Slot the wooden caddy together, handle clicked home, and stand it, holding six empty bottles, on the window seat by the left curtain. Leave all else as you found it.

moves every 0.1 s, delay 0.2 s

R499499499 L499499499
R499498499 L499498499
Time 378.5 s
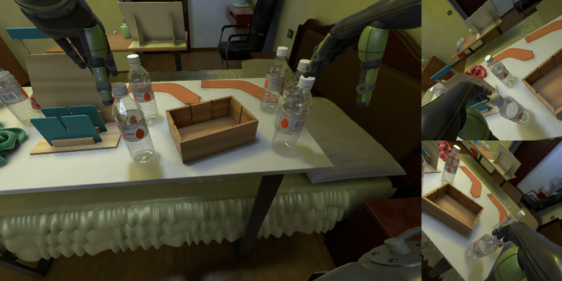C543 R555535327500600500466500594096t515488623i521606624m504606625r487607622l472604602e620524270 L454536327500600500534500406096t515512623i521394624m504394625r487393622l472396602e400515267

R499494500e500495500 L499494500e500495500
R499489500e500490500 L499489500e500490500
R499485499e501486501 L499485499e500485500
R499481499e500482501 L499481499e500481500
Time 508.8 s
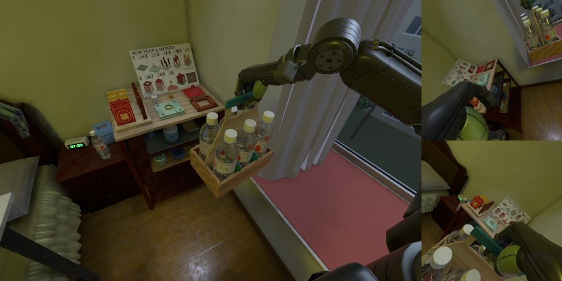C543 R522564353485598515432479570000t515548621i522553625m505550623r487549622l474554609e611552302 L394563317507599510448512416049t515485624i524421626m506421625r490460566l478461559e368546224

B500500432
B500500436
B500500441
B500500446
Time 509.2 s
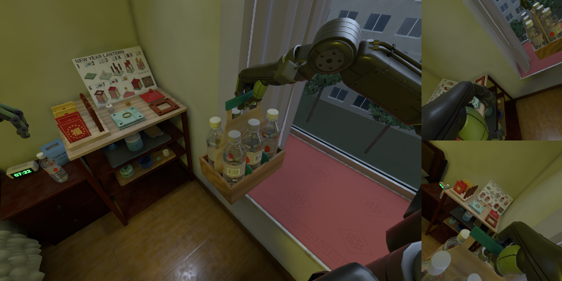C543 R522564353485598515432479570000t515549621i522553625m505550624r487549622l474554609e611552302 L394563317507599510448512416049t515485624i524421626m506421625r490460566l478461559e368546224

B500500451
B500500457
B500500463
B500500470
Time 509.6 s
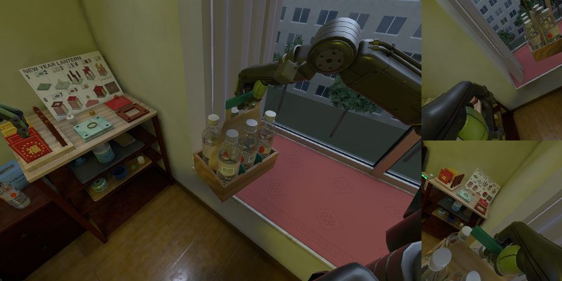C543 R522564353485598515432479570000t515548621i522553625m505550623r487549622l474554609e611552302 L394563317507599510448512416049t515485624i524421626m506421625r490460566l478461559e368546224

B500500477
B500500484
B500500490
hold
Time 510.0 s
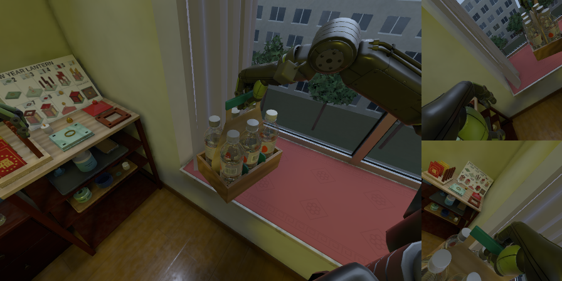C543 R522564353485598515432479570000t515549621i522553625m505550623r487549622l474554609e611552302 L394563317507599510448512416049t515485624i524421626m506421625r490460566l478461559e368546224

hold
hold
hold
hold
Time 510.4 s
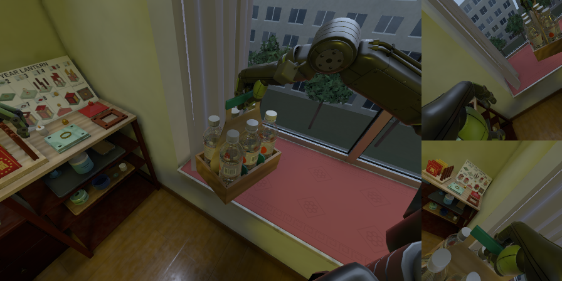C543 R522564353485598515432479570000t515549621i522553625m505550623r487549622l474554609e611552302 L394563317507599511448513416049t515485624i524421626m506421625r490460566l478461559e368546224

hold
hold
hold
hold
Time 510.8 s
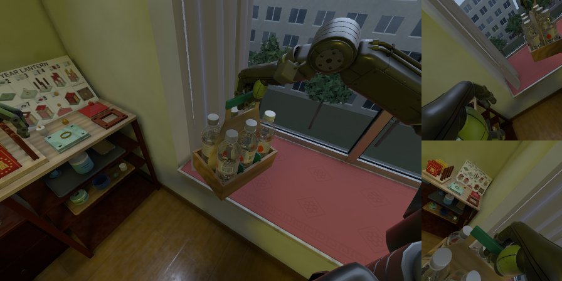C543 R522564353485598515432479570000t515549621i522553625m505550623r487549622l474554609e611552302 L394563317507599511448513416049t515485624i524421626m506421625r490460566l478461559e368546224

hold
hold
hold
hold
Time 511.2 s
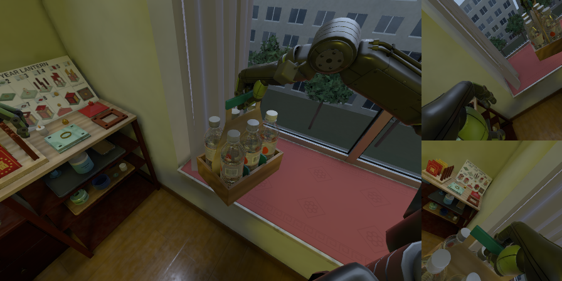C543 R522564353485598515432479570000t515549621i522553625m505550623r487549622l474554609e611552302 L394563317507599511448513416049t515485624i524421626m506421625r490460566l478461559e368546224

hold
hold
hold
hold
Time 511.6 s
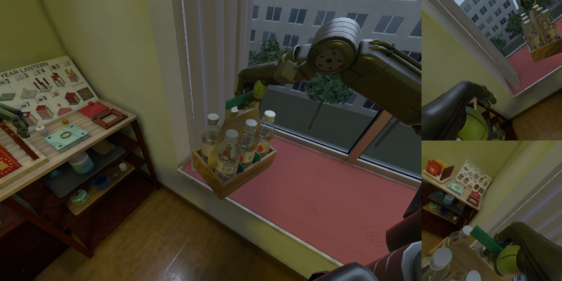C543 R522564353485598515432479570000t515548621i522553625m505550623r487549622l474554609e611552302 L394563317507599510448513416049t515485624i524421626m506421625r490460566l478461559e368546224

hold
hold
hold
hold
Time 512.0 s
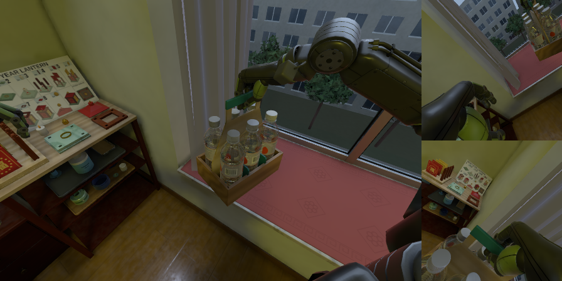C543 R522564353485598515432479570000t515549621i522553625m505550623r487549622l474554609e611552302 L394563317507599511448513416049t515485624i524421626m506421625r490460566l478461559e368546224

hold
hold
hold
hold
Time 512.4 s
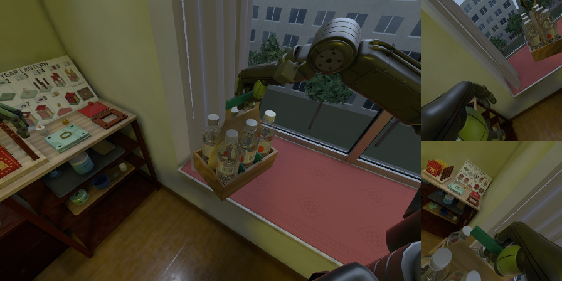C543 R522564353485598515432479570000t515548621i522553625m505550623r487549622l474554609e611552302 L394563317507599511448513416049t515485624i524421626m506421625r490460566l478461559e368546224

B507496499
B519489497
B531481496
B539475495
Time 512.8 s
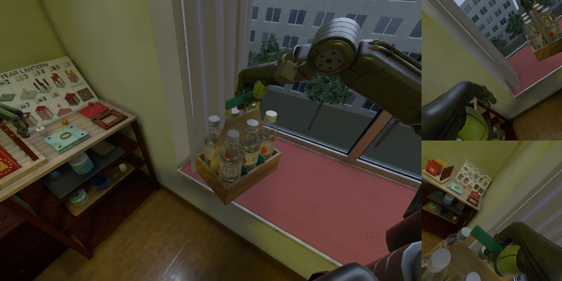C542 R522563354485598516432478570000t515549621i522553625m505550623r487549622l474554609e611552305 L394562318507599511448513416049t515485624i524421626m506421625r490460566l478461559e369547227

B543473494
B541475494
B532481496
B519489498
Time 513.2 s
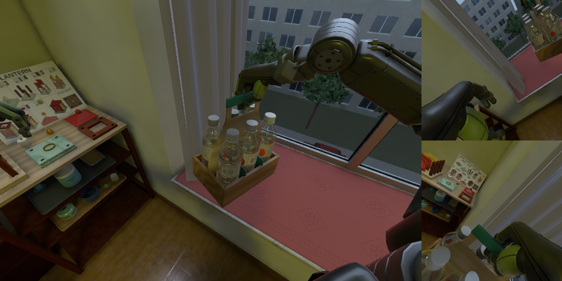C543 R522564353485598514432479570000t515548621i522553625m505550623r487549622l474554609e610552301 L394563318507599510448512416049t515485624i524421626m506421625r490460566l478461559e368546222

hold
hold
hold
hold
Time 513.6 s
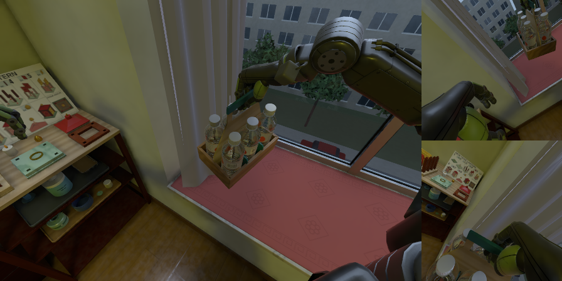C543 R522563352485598515432479570000t515549621i522553625m505550624r487549622l475554609e611551301 L393562316507599511448513416049t515485624i524421626m506421625r490460566l478461559e368546221

hold
hold
hold
Rm500493496r502494497
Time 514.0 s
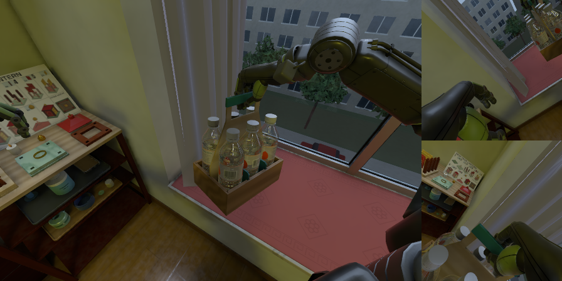C543 R521564353485598514432479570000t515549621i522553625m505550623r487550622l474555609e610552302 L394563318507599510448512416049t515485624i524421626m506421625r490460566l478461559e368546224

hold
hold
Ri497479489l500499500 L500499499
R500498499
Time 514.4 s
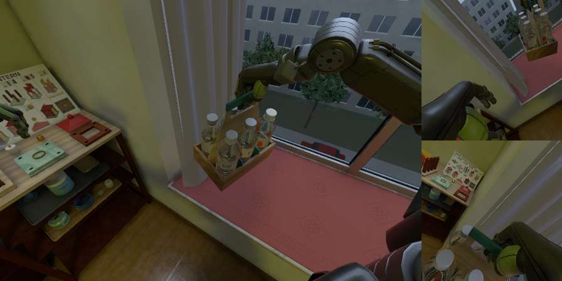C543 R522564353485598515432479570000t515549621i522553625m504550623r489545619l475554609e611552302 L394563317507599511448513416049t515485624i524421626m506421625r490460566l478461559e368546224

hold
hold
Rl500498499
hold
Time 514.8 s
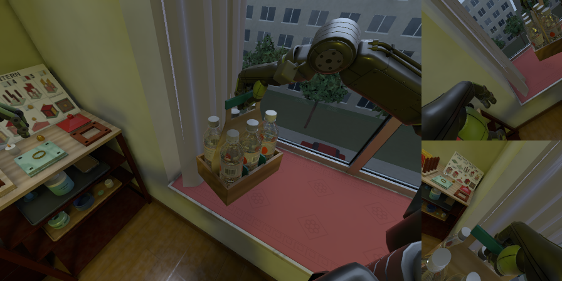C543 R522564353485598515432479570000t514549621i521553625m504550623r489545620l474554609e611552302 L394563318507599510448512416049t515485624i524421626m506421625r490460566l478461559e368546224

hold
Rl500499500
R500497499
hold
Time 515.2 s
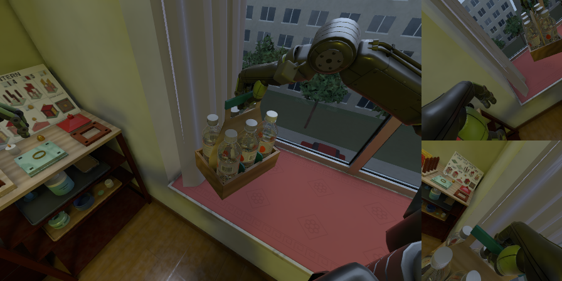C543 R522564353485598515432479570000t514549621i521553625m504550623r489544619l474553609e611552302 L394563318507599511448513416049t515485624i524421626m506421625r490460566l478461559e368546224

hold
Rl501498499
hold
hold
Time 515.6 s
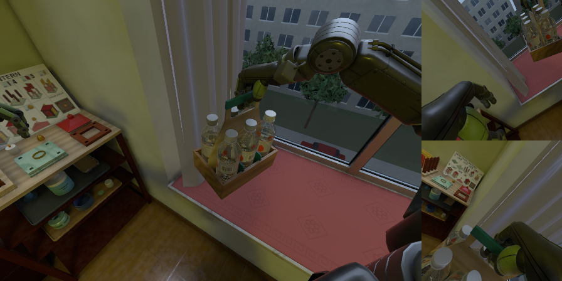C543 R522564353485598515432479570000t514549621i521553625m504550623r489544619l473553609e611552302 L394563318507599511448513416049t515485624i524421626m506421625r490460566l478461559e368546224

Rl500499500
hold
hold
hold
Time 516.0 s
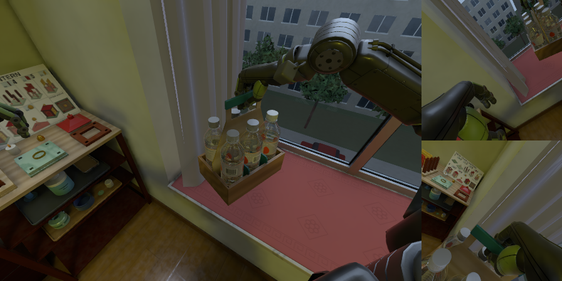C543 R522564353485598515432479570000t514549621i521553625m504550623r489544619l473553609e611552302 L394563318507599511448513416049t515485624i524421626m506421625r490460566l478461559e368546224

hold
Rl501498499
hold
hold
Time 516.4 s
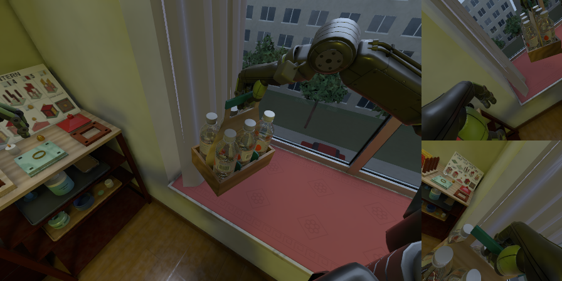C543 R522564353485598515432479570000t514549621i521553625m504550623r489544619l473553609e611552302 L394563318507599510448513416049t515485624i524421626m506421625r490460566l478461559e368546224

Rl500499500
hold
hold
hold
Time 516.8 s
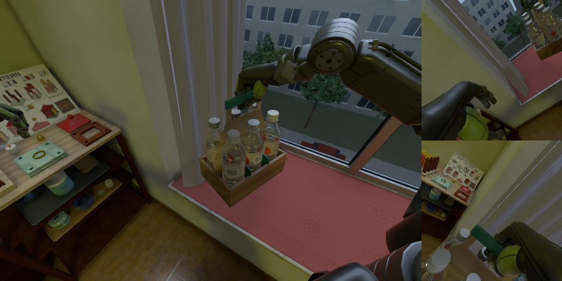C543 R522564353485598515432479570000t514549621i521553625m504550623r489544619l473553609e611552302 L394563318507599511448513416049t515485624i524421626m506421625r490460566l478461559e368546224

Ri498478489
R501500500500501500500l501498499
R504510505500505500500
R508521512500509500500
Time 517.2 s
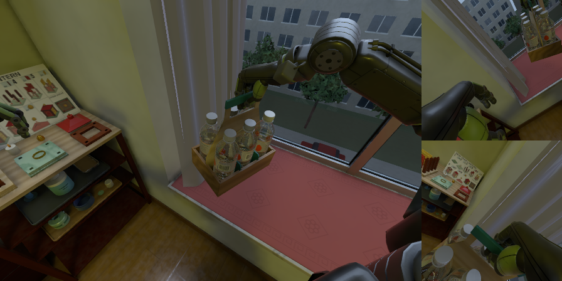C543 R522564354485598515432479570000t514549621i521553625m504550623r489544619l473552609e611552302 L394563318507599510448513416049t515485624i524421626m506421625r490460566l478461559e368546224

R511531518500512500500l501499500
R512538522501515500500
R512541523501515500500l500499500
R512541523501515500500
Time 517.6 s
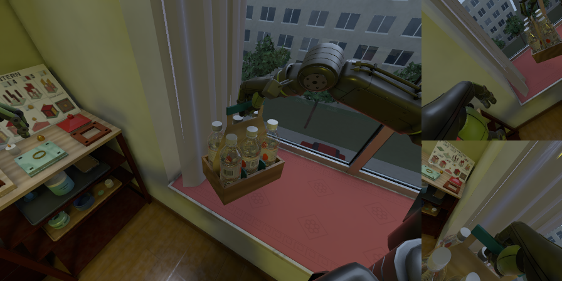C543 R526581363488598518448479583000t514549621i521554625m504550623r489544619l473553609e612555301 L394563318507599511448513416049t515485624i524421626m506421625r490460566l478461559e368546224

R512541523501516500500
R511541522501516500500l501498499
R511542521501516499500
R511542520500516499500
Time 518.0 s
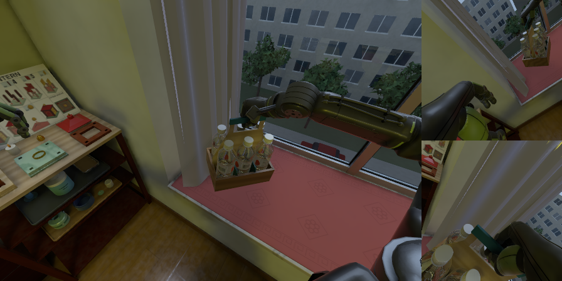C543 R531598372492598520466478591000t514549621i521554625m504550623r489544619l473552609e611561302 L394563318507599510448512416049t515485624i524421626m506421625r490460566l478461559e368546224

R511542520500516500500l500499500e488514511
R511542520501516500500e485516512 L500499498
R510543519501516500500e483520512
R509544518501515499500e481522512
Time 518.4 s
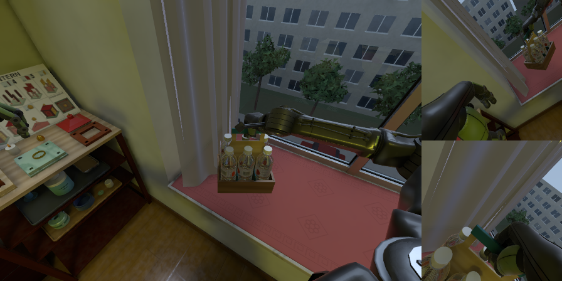C543 R536618382497598521488478597000t514549621i521554625m504550623r489544619l473552609e606567306 L394563317507599511448512416049t515485624i524421626m506421625r490460566l478461559e368546224

R509544518501515499500l501498499e479524511
R509544518501516500500e476524511
R509544517501516500500e473525511
R508544516501516499500e470526510
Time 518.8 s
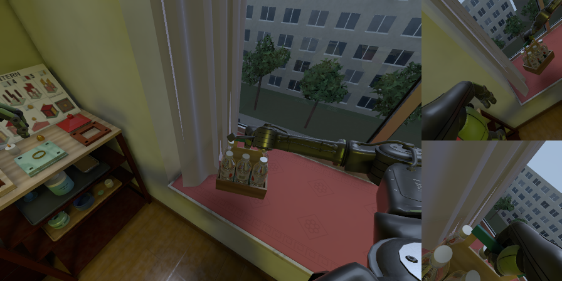C543 R540640390502598522511478597000t514549621i521554625m504550623r489544619l473551609e597578310 L394563317507599511448513416049t515485624i524421626m506421625r490460566l478461559e368546223

R507543515500516499500e467525510
R506540514500514500500l501499500e466524508
R505531511501510500500r499500500e472519505
R503523506501507499500e477514503
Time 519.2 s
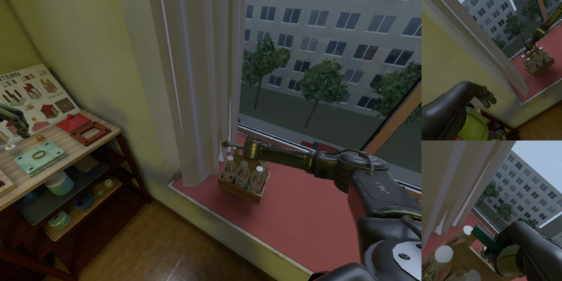C543 R544660397507598521532478592000t514549621i521554625m504550623r489544619l473551609e584589314 L394563317507599510448512416049t515485624i524421626m506421625r490460566l478461559e368546223

R502516503e483510502
R501512500500501500500e489507501
R501508499l500498499e493506500
R500506498e494505500
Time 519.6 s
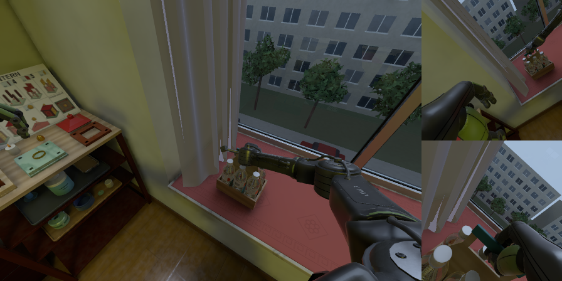C543 R545670400509597521538477590000t514549621i521554625m504550623r488544619l473552609e577594314 L394563317507599511448513416049t515485624i524421626m506421625r490460566l478461559e368546223

R500505499e493503501
R498505498e493503501
Re495503501
R498502497i498477488
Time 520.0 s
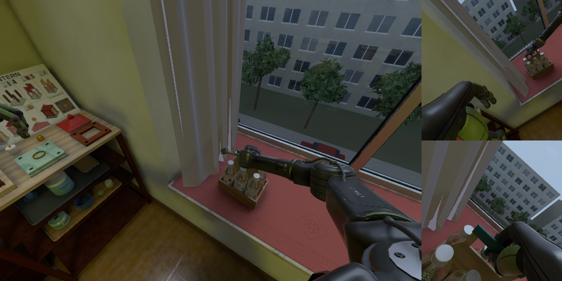C543 R545672400509597521538477590000t514550621i521554625m504550623r488544619l473550608e575595315 L394563317507599511448513416049t515485624i524421626m506421625r490460566l478461559e368546224

hold
R500500498i498478489
hold
R500497499
hold
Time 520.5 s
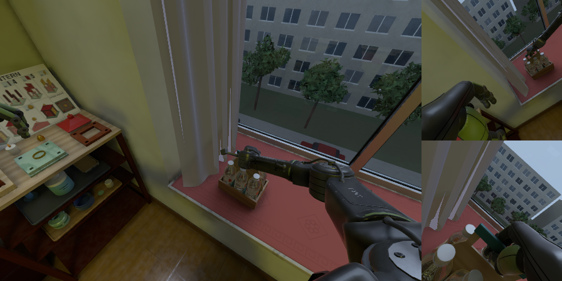C543 R545673400509597521538477590000t514551620i522553625m504551623r488544619l473550608e575595314 L394563317507599511448513416049t515485624i524421626m506421625r490460566l478461559e368546224

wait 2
R500499499t505522487i498483492m501494497
Rt502508496i499494498m500498499
Rt500499500i500501500m500501500r500501500l500501500
Rt499496499i501503500m499503500r500504500l500503500
Rt499494500i501505500m500506501r499506500l499505500
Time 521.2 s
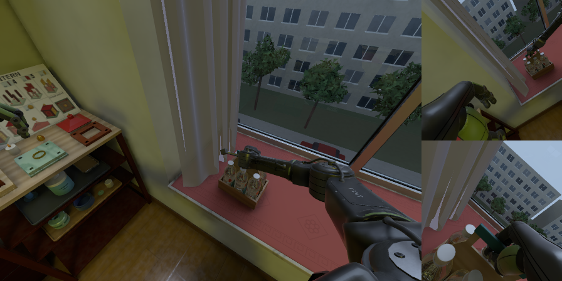C543 R545673400509597521538477590000t514550621i522555626m504551624r488544619l473550608e575595314 L394563317507599511448513416049t515485624i524421626m506421625r490460566l478461559e368546224

Rt499479502i501516499m499513501r499519502l499520501
Rt499476504i500519499m499517502r499524502l500525500
Rt501480503i499517498m500515501l501520500
R501499499t501489501i498505500r501511501l501508500
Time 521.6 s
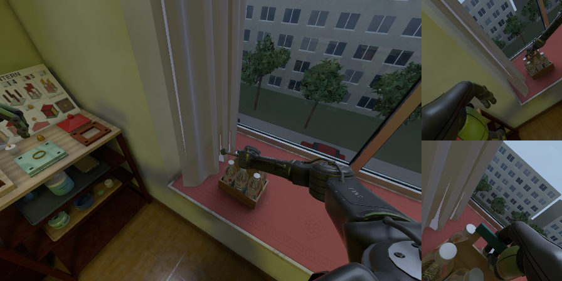C543 R545673400509597521538477590011t514537622i523567626m503561625r487557620l471563609e575595314 L394563317507599511448513416049t515485624i524421626m506421625r490460566l478461559e368546224

Rt501495501i498497501m501503500l500500501
Rl500498500
hold
hold
